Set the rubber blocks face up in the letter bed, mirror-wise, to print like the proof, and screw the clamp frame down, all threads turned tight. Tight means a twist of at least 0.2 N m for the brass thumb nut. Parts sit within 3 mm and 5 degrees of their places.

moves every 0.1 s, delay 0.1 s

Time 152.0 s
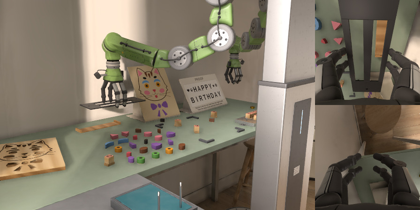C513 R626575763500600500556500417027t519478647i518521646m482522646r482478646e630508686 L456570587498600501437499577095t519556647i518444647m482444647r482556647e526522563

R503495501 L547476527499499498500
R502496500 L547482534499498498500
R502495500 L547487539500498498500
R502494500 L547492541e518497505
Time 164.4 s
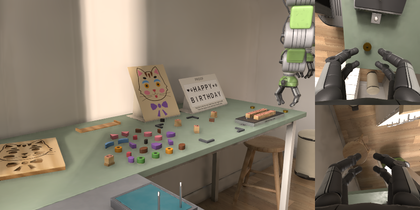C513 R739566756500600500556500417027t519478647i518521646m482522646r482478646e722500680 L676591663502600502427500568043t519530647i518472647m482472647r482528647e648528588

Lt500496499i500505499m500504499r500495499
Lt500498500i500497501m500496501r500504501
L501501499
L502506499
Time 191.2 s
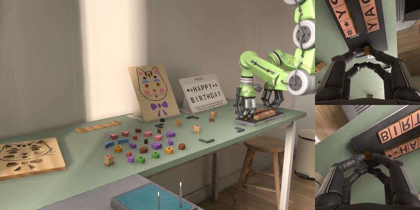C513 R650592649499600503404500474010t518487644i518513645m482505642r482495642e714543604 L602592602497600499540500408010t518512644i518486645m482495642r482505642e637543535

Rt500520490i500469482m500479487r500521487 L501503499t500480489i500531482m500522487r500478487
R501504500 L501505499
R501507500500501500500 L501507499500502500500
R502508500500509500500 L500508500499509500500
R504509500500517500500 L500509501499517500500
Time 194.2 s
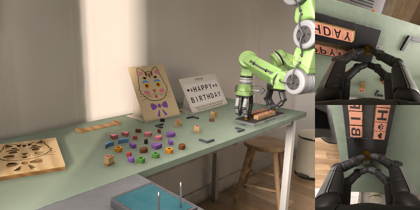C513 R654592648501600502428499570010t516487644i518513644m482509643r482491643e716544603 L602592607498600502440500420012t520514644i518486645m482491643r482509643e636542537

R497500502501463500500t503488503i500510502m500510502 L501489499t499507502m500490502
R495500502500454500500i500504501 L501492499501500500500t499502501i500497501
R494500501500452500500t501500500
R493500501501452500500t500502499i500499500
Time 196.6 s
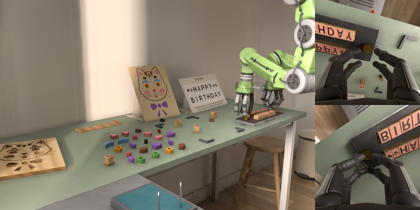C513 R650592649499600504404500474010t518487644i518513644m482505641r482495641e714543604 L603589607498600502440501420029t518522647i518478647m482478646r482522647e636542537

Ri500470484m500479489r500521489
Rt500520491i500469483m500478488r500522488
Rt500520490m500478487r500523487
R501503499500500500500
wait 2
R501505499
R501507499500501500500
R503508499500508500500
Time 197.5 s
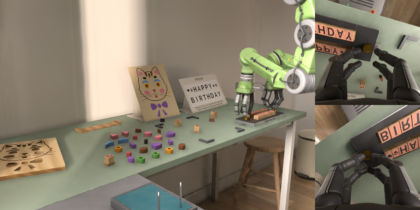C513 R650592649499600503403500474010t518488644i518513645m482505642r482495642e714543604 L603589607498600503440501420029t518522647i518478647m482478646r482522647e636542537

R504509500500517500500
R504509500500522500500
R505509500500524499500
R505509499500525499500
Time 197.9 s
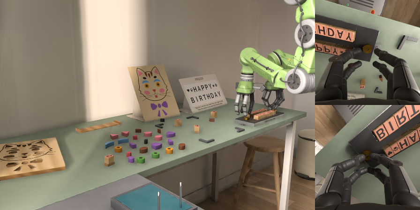C513 R651592649499600503400499493009t517488644i518512644m482505642r482495642e714543604 L603589606498600503440501420029t518522647i518478647m482478646r482522647e636542537

R505509499501525499500
R506509498501525500500
R505509498501523500500
R504509499500516499500
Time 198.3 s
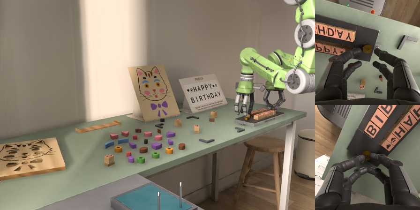C513 R652592649500600503403499526010t515487644i518513644m482505642r482495642e714543604 L603589606498600503440501420029t518522647i518478647m482478646r482522647e636542537

hold
hold
R504509497500513499500
R505509497500523499500
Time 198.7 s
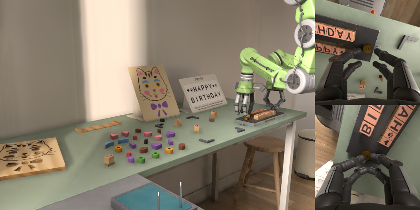C513 R653592649500600503407499537010t515487644i518512644m482505642r482495642e714543604 L603589606498600503440501420029t518522647i518478647m482478646r482522647e636542537

R505509495500528499500
R505509494500527499500
R503509494500518499500
hold
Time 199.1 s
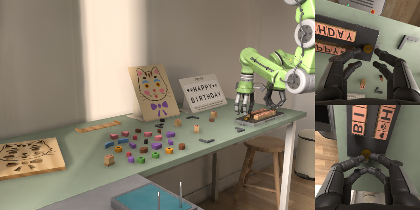C513 R655592649501600503426499568009t514488644i518512644m482505642r482495642e715544603 L603589607497600502440500420029t518522647i518478647m482478646r482522647e636542537

R499509495500503499500
R499509495
hold
hold
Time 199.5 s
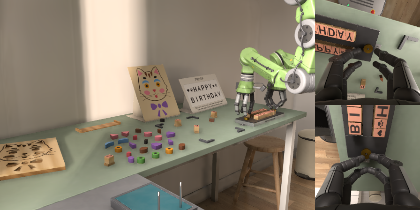C513 R655592649502600503428499570009t514488644i518512644m482505642r482495642e716544603 L603589607497600502440500420029t518522647i518478647m482478646r482522647e636542537

R499507495t503518492i500473486m500481489r500520489
R499504495t503508497i500486494m500494497r500506497
R499502495t504495501i500503501m500511503r500490503
R498501495499498500500t504490502i500510502m500517504r500484504
R496501497499481500500t504489503i500512503m500516504
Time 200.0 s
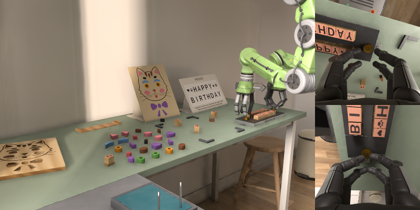C513 R655592648502600503428499569012t517486644i518514645m482512644r482488644e716544603 L603589607498600502440500420029t518522647i518478647m482478646r482522647e636542537

R495501500500463500500t502489503i500511502
R494500502500454500500t501496501i500504501m500504501
R494499502500453500500t501500500i500499500
R494500501500452500500t500502500i500498500e498502502
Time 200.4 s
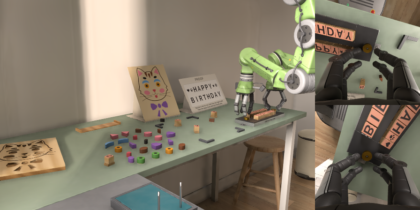C513 R653592649501600503403500525032t519476647i518524647m482522646r482479646e715543604 L602589606498600502440501420029t518522647i518478647m482478646r482522647e636542537

R494500499501455500500e498502501
R496501499501472500500e500501501
R499501499500489500500
hold
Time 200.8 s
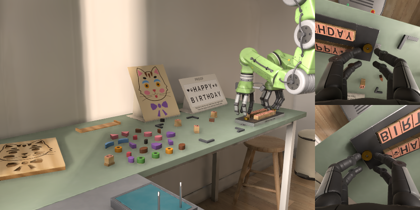C513 R650593649499600504403500474028t519478647i518522647m482522646r482479646e714544604 L603589607498600502440501420029t518522647i518478647m482478646r482522647e636542537

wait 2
R500500500t500506500i500494500m500495500r500505500
Rt500511500i500489500m500489500r500510500
Rt500507498i500491497m500491498r500509498
R500500500500501501500t500514493i500480491m500481492r500519492
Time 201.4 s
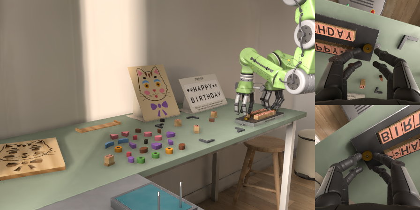C513 R650593649499600503404500473022t519481648i518519647m482518646r482482646e714544604 L603589607498600502440500420029t518522647i518478647m482478646r482522647e636542537

Rt500523487i500467481m500473484r500527484
R500500500500500500500t500525487i500466480m500475484r500526484
Rt500527487i500465481m500478487r500522487
Rt499518492i500472485m500481490r500519490
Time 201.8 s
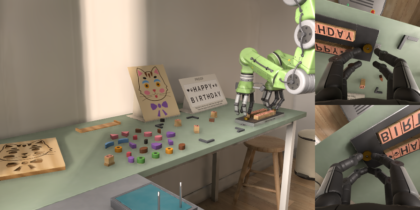C513 R650592649499600503403500474010t519488644i518513644m482505641r482495641e714544604 L603589606498600503440501420029t518522647i518478647m482478646r482522647e636542537

Rt499519491i500470484r500520489
Ri500469483m500479488r500521488
Rt499520490
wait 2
R501505500
R501507500501501500500
R502508501501508500500
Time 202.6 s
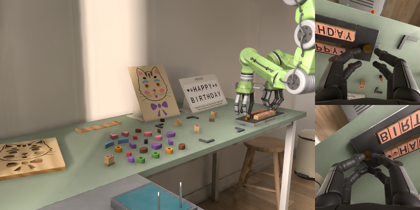C513 R650592649499600503403500474010t519487644i518513645m482505642r482495641e714544605 L603589606498600503440501420029t518522647i518478647m482478646r482522647e636542537

R504509501500516500500
R504509501500522500500
R505509501501524500500
R505509501501525499500
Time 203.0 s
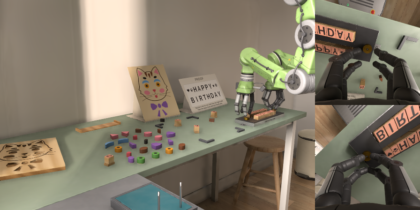C513 R651592648499600503400499493010t516487644i518513645m482505642r482495641e714544604 L603589606498600503440501420029t518522647i518478647m482478646r482522647e636542537

R505509500501525499500
R506509499500525499500
R505509499500522499500
R504509499501515499500
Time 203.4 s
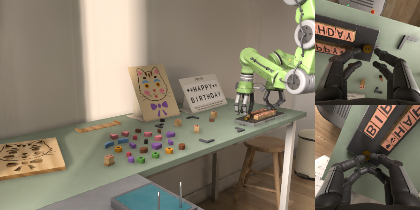C513 R653592649500600503405499530009t515487644i518513644m482505642r482495641e714544604 L603589606498600503440501420029t518522647i518478647m482478646r482522647e636542537

hold
hold
hold
R504509498500513499500
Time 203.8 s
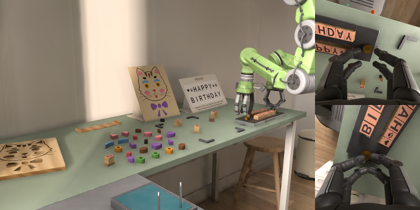C513 R653592649500600503407499537010t515487644i518513644m482505642r482495641e714544604 L603589606498600503440501420029t518522647i518478647m482478646r482522647e636542537

R505509497500523499500
R505509496500528499500
R505509495500527499500
R503509495500518499500
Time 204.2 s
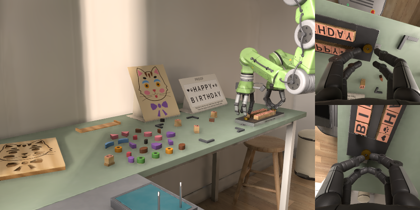C513 R654592649501600503419499558009t514487644i518512644m482505642r482495641e715544604 L603589607498600502440500420029t518522647i518478647m482478646r482522647e636542537

R501509495500508499500
hold
hold
R499507495
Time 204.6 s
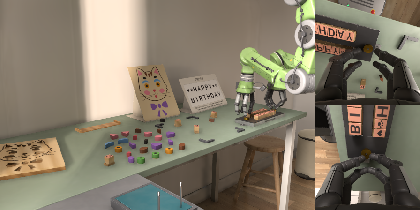C513 R655592649502600503428499570008t514488644i518512644m482505642r482495641e715544603 L603589607497600502440500420029t518522647i518478647m482478646r482522647e636542537

R499504495t504514494i500479490m500488494r500512494
R499501495t504500500i500497499m500505502r500495502
R499499495t503489502i500511502m500518505r500482505
R499497495t503486503i500514503m500519505r500481505
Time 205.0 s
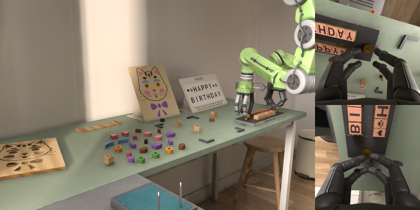C513 R655592648502600503428500570011t516487644i518514645m482510643r482491643e716544603 L603589607498600502440500420029t518522647i518478647m482478646r482522647e636542537

R499495497500501500500t502485502i500515502r500484503
Rt502493501i500507501m500507501
Rt501499500i500502500
R501500500i500499500
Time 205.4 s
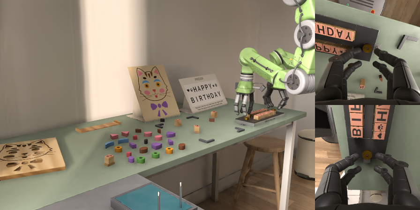C513 R655591648502600503429500570037t518473647i518526647m482524647r482475646e715544603 L602589606498600502440501420029t518522647i518478647m482478646r482522647e636542537

Rt500502500
L499498499t500502500i500498500m500497500r500503500
R500499499 L495486495t500503500i500497500
R500498499 L491472491
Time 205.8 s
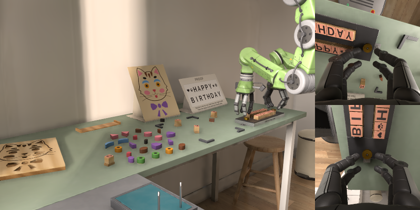C513 R655591648502600503429500571035t518475647i518526647m482525647r482475646e715544603 L602588606498600502440501420030t518523647i518477647m482477647r482523647e636542537

R501497499 L486466487
R501497500 L483468484
R501496500 L483475484
R501493500e500499500 L486482487e501486501
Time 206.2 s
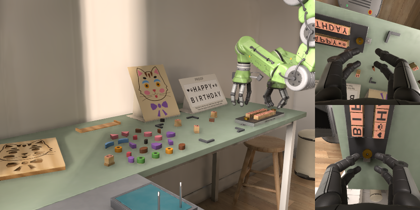C513 R655589648502600503429500571035t518475647i518525647m482525647r482475646e715544603 L595574600498600503440501420034t518525647i518475647m482475647r482525647e637538538

R505483503e497499501 L491491492e501489500
R509472508
R515467512
R518467515
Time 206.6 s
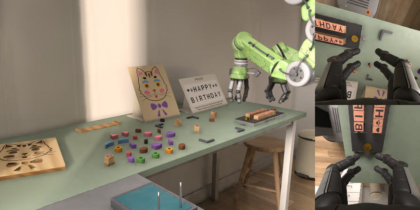C513 R658579651502600503429499571034t518475647i518525647m482525647r482475646e714542604 L593571598498600503440501420034t518525647i518475647m482475647r482525647e637535538

R518474515 L501499500
R515482512
R509491506e501486498 Le500501500
hold
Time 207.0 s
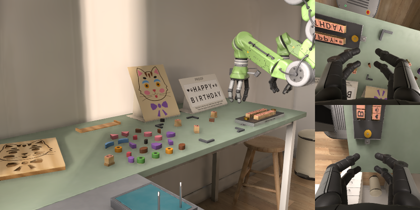C513 R664571656502600502429500571034t518475647i518525647m482525647r482475646e713536603 L593571598498600502440500420034t518525647i518475647m482475647r482525647e637535538

hold
R500500500
hold
hold
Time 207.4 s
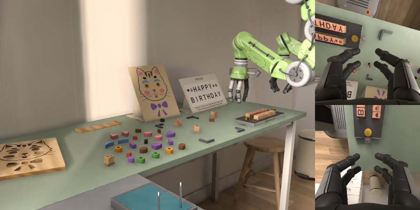C513 R664571656502600503429500571034t518475647i518525647m482525647r482475646e713536603 L593571598498600502440501420034t518525647i518475647m482475647r482525647e637535538

hold
hold
hold
hold
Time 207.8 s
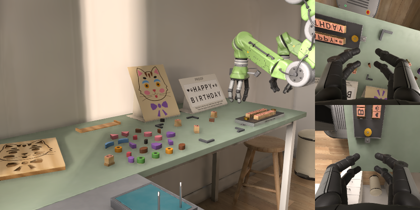C513 R664571656502600503429500571034t518475647i518525647m482525647r482475646e713536603 L593571598498600502440501420034t518525647i518475647m482475647r482525647e637535538

hold
hold
hold
hold
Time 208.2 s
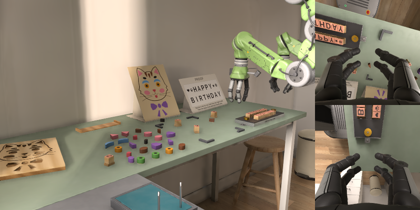C513 R664571656502600503429500571034t518475647i518525647m482525647r482475646e713536603 L593571598498600502440501420034t518525647i518475647m482475647r482525647e637535538

done
